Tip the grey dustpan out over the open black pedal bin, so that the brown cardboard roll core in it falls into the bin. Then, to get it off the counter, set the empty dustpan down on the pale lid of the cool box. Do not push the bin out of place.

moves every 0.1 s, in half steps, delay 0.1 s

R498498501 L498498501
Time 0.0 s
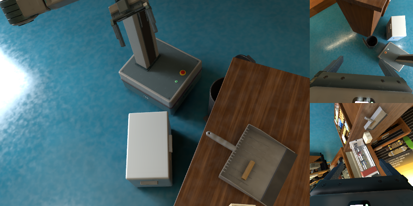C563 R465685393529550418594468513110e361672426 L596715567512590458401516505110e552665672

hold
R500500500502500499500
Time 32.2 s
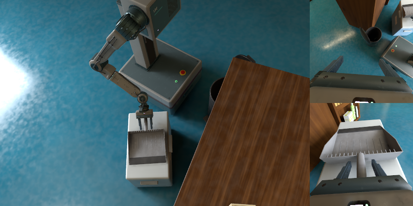C563 R430947416503563423400499496062e364864500 L596797567512590458401515505110e552746672

R498480514
R498460528
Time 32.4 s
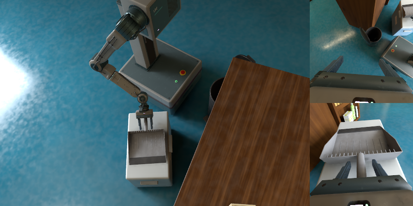C563 R430947416502564423400499496065e364864501 L596797567512590458401515505110e552746672

R499442541
R499428550
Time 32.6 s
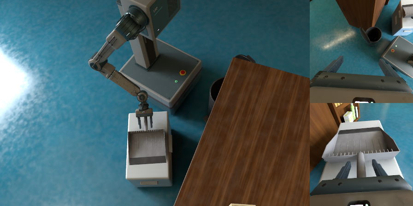C563 R430943419502563423400499496065e361862504 L596797567512590458401515505110e552746672

R498424553
R498424553
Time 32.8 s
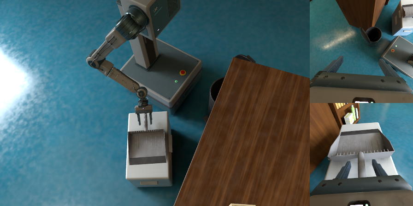C563 R429937423502563423400499496065e358858507 L596797567512590458401516505110e552747672

R498430548
R499444538
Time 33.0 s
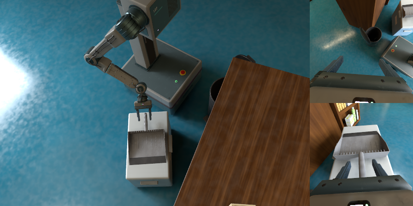C563 R429930428502564423400499496065e356855511 L596797567512590458401516505110e552747672

R498460526
R500478513
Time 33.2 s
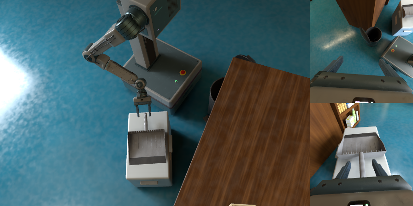C563 R429926431502564423400499496065e355854513 L596797567512590458401516505110e552747672

hold
hold
